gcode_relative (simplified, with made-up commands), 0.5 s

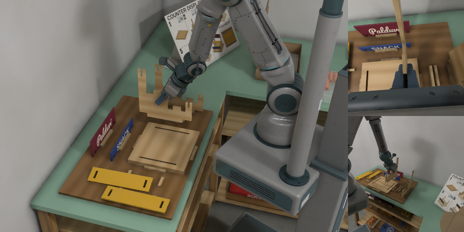R 499 96 175, 53 22 -82, 38 -92 0, 6. Base. Camera -426 1151 1170, 50 -62 -61, -77 -63 1

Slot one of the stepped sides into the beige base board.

G91 G1 X-51.2 Y96.1 Z-11.3 A0.0 B0.0 C0.0 S0.0
